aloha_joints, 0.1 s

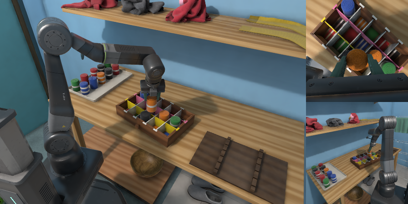R joints 50 19 84 20 71 -76, 359 -342 182, 33 12 -94, 35 -94 0, 51. Torso joints 322. Base. Camera -441 -540 768, 78 19 -60, 24 -97 1
[0.879, 0.336, 1.472, 0.356, 1.231, -1.334, 0.46, 0.322, 0.000, 0.000, 0.000]

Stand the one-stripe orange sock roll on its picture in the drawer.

[0.971, 0.350, 1.465, 0.357, 1.256, -1.423, 0.32, 0.322, 0.000, 0.000, 0.000]
